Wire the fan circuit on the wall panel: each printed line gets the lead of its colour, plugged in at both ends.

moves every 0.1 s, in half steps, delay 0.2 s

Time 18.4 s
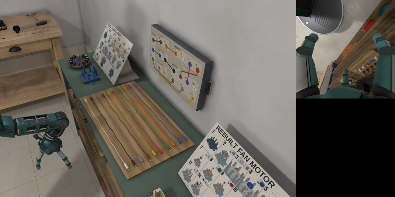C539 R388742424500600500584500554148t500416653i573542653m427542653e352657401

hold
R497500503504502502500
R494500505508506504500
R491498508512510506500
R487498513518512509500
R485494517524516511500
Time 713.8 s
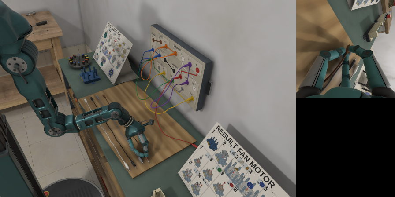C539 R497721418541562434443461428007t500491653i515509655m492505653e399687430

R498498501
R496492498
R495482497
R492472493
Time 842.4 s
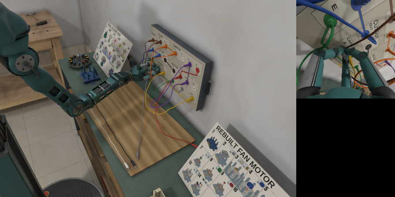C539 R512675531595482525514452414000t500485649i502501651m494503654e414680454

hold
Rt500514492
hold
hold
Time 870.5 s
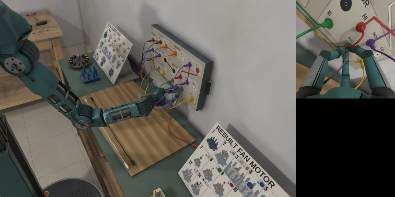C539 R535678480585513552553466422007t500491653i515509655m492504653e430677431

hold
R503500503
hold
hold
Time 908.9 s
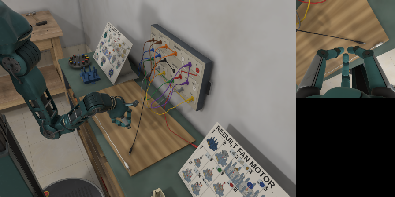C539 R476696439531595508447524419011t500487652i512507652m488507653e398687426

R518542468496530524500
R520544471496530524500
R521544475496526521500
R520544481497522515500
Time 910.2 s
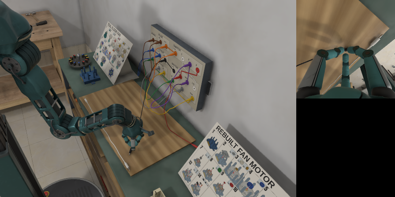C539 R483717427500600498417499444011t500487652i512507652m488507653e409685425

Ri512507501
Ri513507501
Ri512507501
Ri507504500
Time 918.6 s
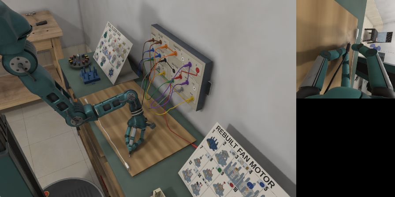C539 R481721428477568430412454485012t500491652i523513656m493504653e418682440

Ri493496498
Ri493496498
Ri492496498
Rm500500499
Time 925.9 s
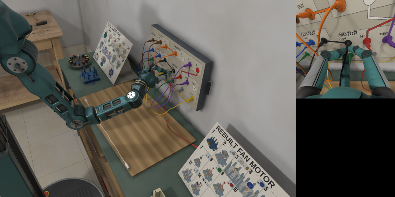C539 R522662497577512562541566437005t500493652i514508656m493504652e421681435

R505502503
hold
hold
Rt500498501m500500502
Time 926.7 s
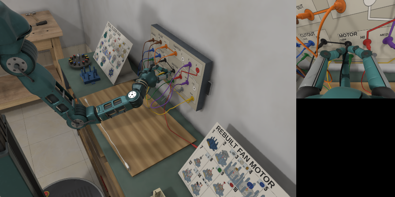C539 R522662498577512562541566437006t500490653i513508655m493504653e422680436

Rt500504499m502499499
hold
R505500503
R508500504t500502499m501500499
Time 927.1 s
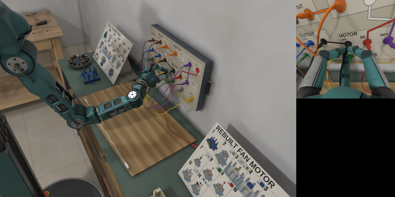C539 R523662498577512562541566437006t500490653i513507655m492504653e422680436

R509500505t500503498m501499498
R509502505t500504498m502499498
Rt500505497m503498497
Rt500506498m504498498
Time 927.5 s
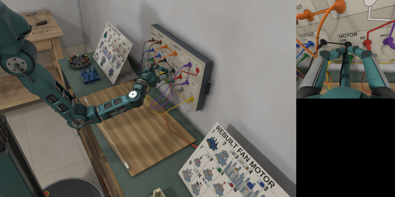C539 R523661498577512562541566437006t500491653i513507655m492505653e423680436

R501500502t500507497m505497498
hold
hold
hold
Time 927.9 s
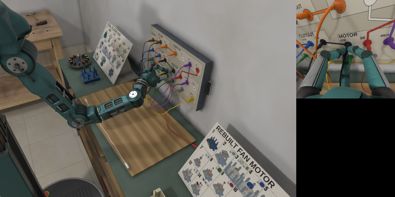C539 R523662498577512562541566437005t500492652i513508655m492505652e423680436

Rt500496500i497498497m497502500
Rt500490500i501501497m492504500
R501500502t500489500i501501496m491505500
R500500500
Rt500499500i502501500m498501500
Rt500502500m501499500
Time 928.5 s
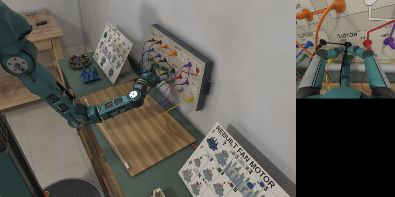C539 R524662498577512562541566437015t500483652i513507652m486508652e423680436

hold
Ri500500501
R500500500502502499500
R498500501503506497500
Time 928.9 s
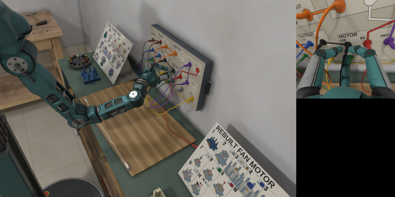C539 R524662498577512562541566437018t500483652i515509652m485509652e423680436

R497500500505510493500
R496500498507516489500
R496502498506518488500
R496500498505516491500
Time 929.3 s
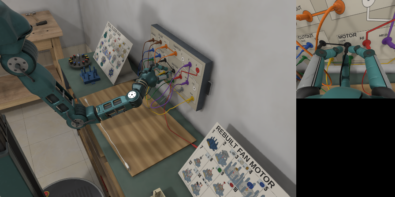C539 R523661498581508558540566436017t500483652i515508653m485508652e422681436

R497502497505512493500
R499502498503508495500
hold
R500500500500500500500
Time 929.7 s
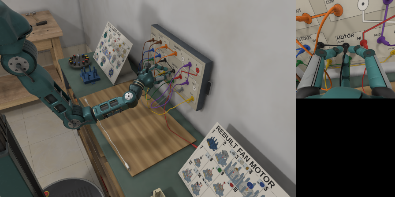C539 R523662497587500549537566435017t500483652i515508653m485508652e417682437

hold
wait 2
Rt500503500i497498500m503499500
R500500500498500501500t500505500i496497500m504498500
Rt500505500i495497500m504498500
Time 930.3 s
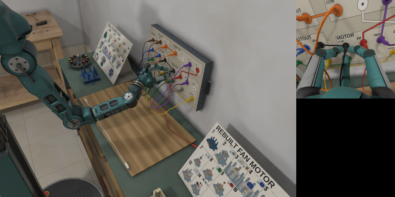C539 R523662497587500549537566435017t500483652i515508653m485508652e417682437

Rt500505500i496498500m504498500
Rt500504498i495497497m505497497
R501500502t500511494i486492491m515492491
R505500503t500510495i488493493m513493493
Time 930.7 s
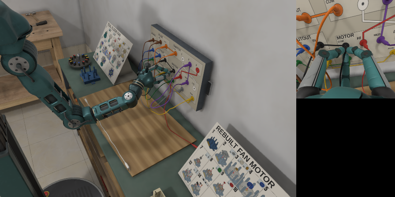C539 R523662497587501549537566434006t500489653i510506653m489506653e417682437

R509498505t500508496
R515498509t500512494i486492491m516491490
R520500512t500515492i483490489m519489488
R525502515t500516491i482490487m520488486
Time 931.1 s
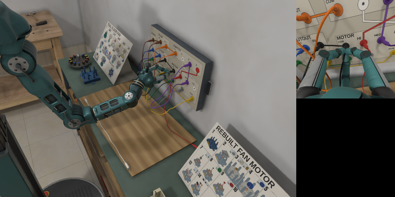C539 R523661498587501549537566434001t500491651i506503650m491505651e418682437

R532502518t500517490i481489486m521488485
R532502520t500516491i481489487m521488486
R527502517i482490488m520489487
R528502519t500514493i484491490m518490489
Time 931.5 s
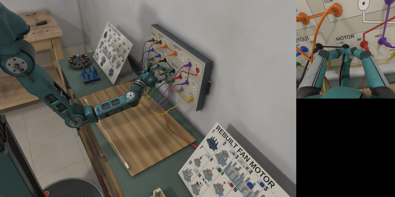C539 R525661498587501549537566435000t500491651i506503650m492505651e420681438

Rt500512494i487492492m515491491
Rt500507497i492495496m510494495
Rt500504499i496498499m506497498
hold
hold
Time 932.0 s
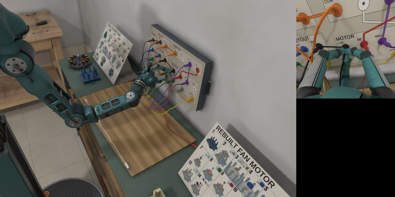C539 R525661498587501549537566435001t500491651i506503650m491505651e420681438

hold
R525502518
R513502510
R500502503
R496502501t500505498m507496497
R494500499t500506497i494496496m508495496
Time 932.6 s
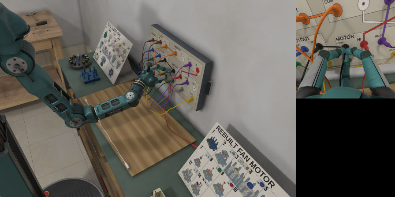C539 R525661498587501549537566434002t500490652i506504651m491505651e420681438

Rt500507496i492496495m509495495
Rt500508496i491495495m511494494
Rt500509495i490494494m512493493
Ri489494493
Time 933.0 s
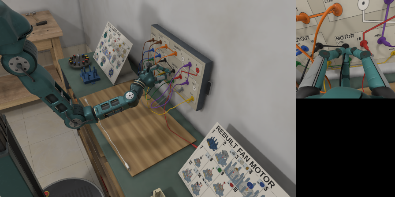C539 R524662498587501549536566434002t500491652i506504651m491505652e418682438

Rm512493493
Ri490494494
Ri491495494m511493493
Rt500505497i495497496m507496495
Rt500498500i502501500m500500499
Rt500493500i508504501m495503500
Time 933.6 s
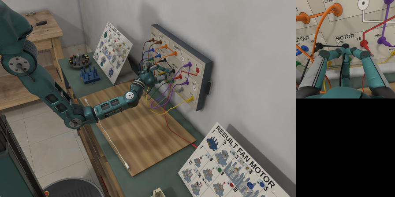C539 R524662498587501549536566434002t500491652i506504651m491505652e418682438

Rt500493501i508505502m494503501
Rm494503501
Rm497501501
R499502498
R497500497
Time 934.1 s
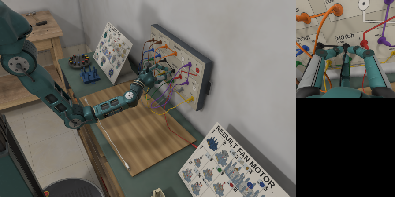C539 R524661498587501549537566434016t500484653i514508652m486508652e418682437

R493500495
R487498493
R475500485
R460500476
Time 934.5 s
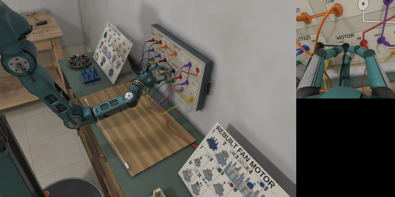C539 R523661498587501549537566434018t500483653i515509653m485509653e417682437

R445500467
R432500460
R425500455
R421498453
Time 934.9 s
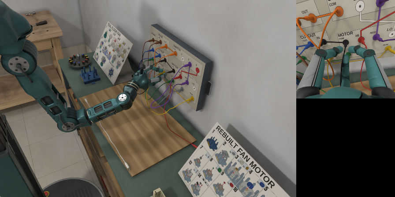C539 R515662493587501549536566434018t500483653i515509653m485509653e409685434

R420498452
R419500455500498500500
R421502466495486504500
R424504479491474508500
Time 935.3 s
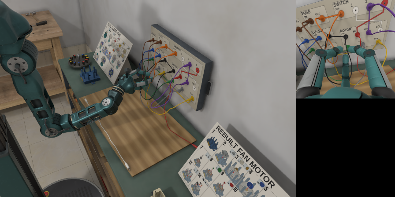C539 R498661484587501549536566434018t500483653i515509653m485509653e392688429

R428510491489468512500
R436514500486466514500
R441516507483466514500
R445516508481468515500
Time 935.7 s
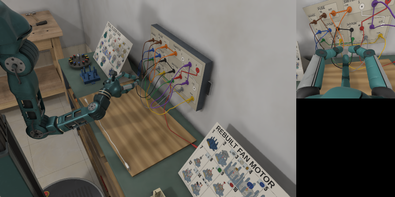C539 R482662479579508561543565437018t500483653i515509653m485509653e381688427

R446516510481468515500
R450516512480470516500
R452516513477470516500
R453518515477472516500
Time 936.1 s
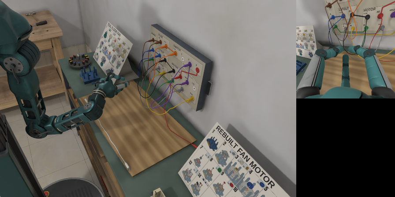C539 R469666482561524576550562440018t500483653i515509653m485509653e381688428

R454518517475474517500
R455518518474476516500
R455518518471476515500
R457520520471478515500
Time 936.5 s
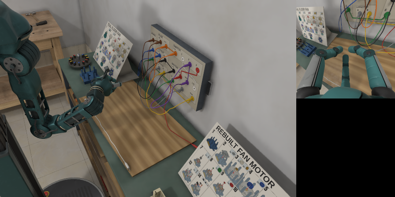C539 R458671485541544580555559440018t500483653i515509653m485509653e387688428

R457520520470480517500
R456520522469482515500
R456522522467486514500
R455524524466488515500
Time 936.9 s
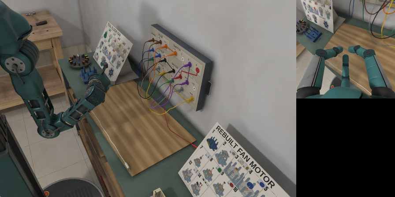C539 R449676489522564574558553438018t500483653i515509653m485509653e394688428

R455526524464490513500
R455526527465490511500
R453528528464494509500
R451530529464496509500
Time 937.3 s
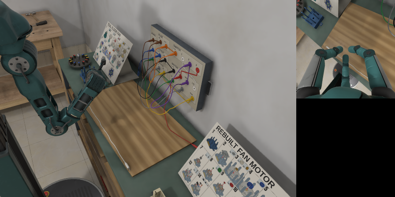C539 R439681494508582557558542431018t500483653i515509653m485509653e400687432

R450534530462500507500
R450540533461502506500
R445546537463504505500
R442552539464506503500
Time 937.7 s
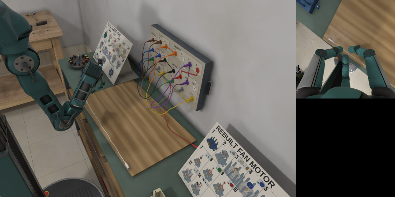C539 R429688500501594533558527423018t500483653i515509653m485509653e403686439

R442562542470508501500
R442570542476508499500
R451572535487504500500
R466570528
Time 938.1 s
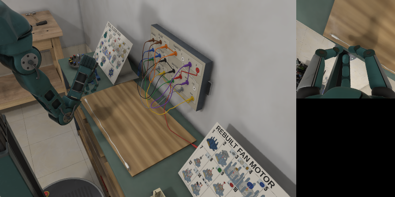C539 R417700508499600507554507416018t500483653i515509653m485509653e400685446

R483558517
R492544506
R497524503
hold
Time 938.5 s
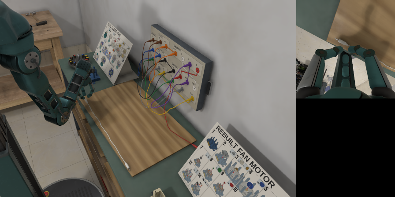C539 R409714514499600500552501415018t500483653i515509653m485509653e396686444

hold
hold
Rt500490500i499499500m501499500
Rt500485499
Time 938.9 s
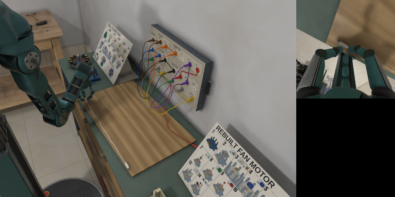C539 R409717514498600501552502415018t500483653i515509653m485509653e395686443

Rt500484500
Rt500485500
hold
hold
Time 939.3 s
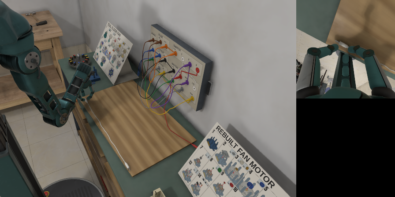C539 R409717514498600502552502415027t500467653i514508653m486508653e395686443

hold
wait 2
R503512500
R505524503500502497500
R504528502
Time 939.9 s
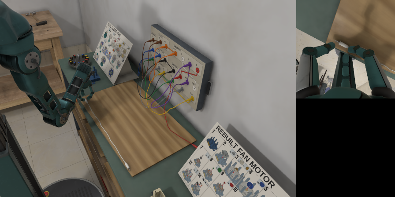C539 R409717514498600502552502415032t500460653i514508653m486508653e395686443

R500522500
R500518500
R500512500
R500508500
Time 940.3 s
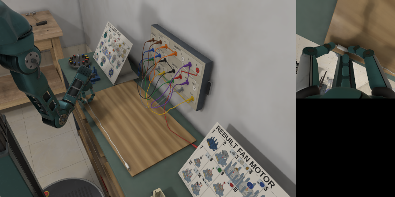C539 R410722514500600501552501414032t500460653i514508653m486508653e394687441

Rt500500499
hold
Rm501500500
hold
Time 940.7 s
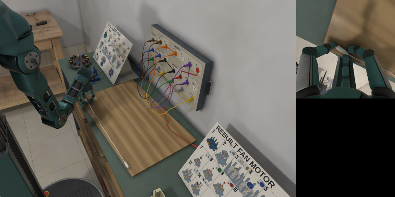C539 R410723514500600502552502414032t500460652i514508653m486508653e394687441

Ri500500499m501499500
Rt500501501i493496500m508495500
Ri491495500
Rt500501501m507496500
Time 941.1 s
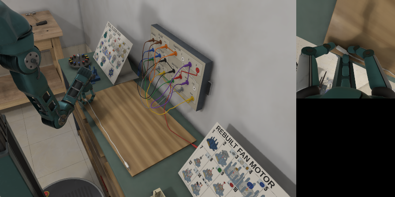C539 R410723514500600502552502414032t500460652i514508652m486508652e394687441

hold
hold
hold
Rt500500499m502499499
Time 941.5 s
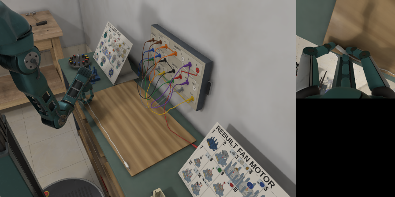C539 R409723514500600502552502414023t500460653i508505654m491505654e394687441

Rm502499500
Rt500500498i498498499m501499500
Ri499499499
hold
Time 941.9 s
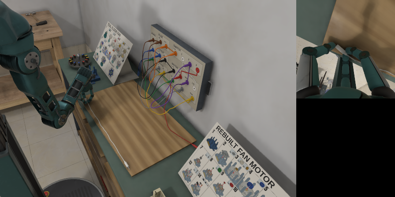C539 R410723514500600502552502414022t500460652i507504653m492505653e394687441

hold
Rt500500502
hold
R502502499508500507500
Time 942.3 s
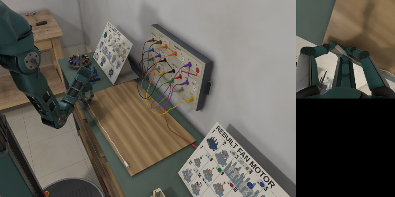C539 R410723514500600502552502414020t500460651i506504653m493504653e394687441

R503500497520500515500i497498500
R502498496521500514500t500501500i495497499
Ri495497499
R498500501t500500499i495497498m501500500
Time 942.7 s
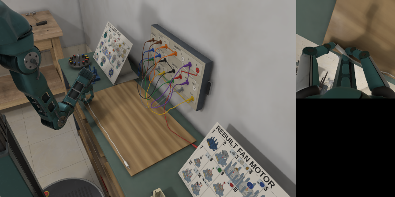C539 R410723514495600508552510415020t500459653i506503653m494504653e394687438

Rt500501499
Rt500501498
Rt500502499
R500502500501500502500t500499501i498499499m504498499
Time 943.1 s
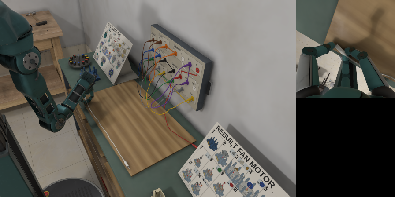C539 R410723514493599513551515415020t500459652i505503654m492504654e393687436

R502500499512500508500t500503500i492496495m508495495
R500498497524500517500t500508499i487493492m513493492
R500498497532500520500t500512497i483490488m517490488
R502496496532500520500i485491489m517490489
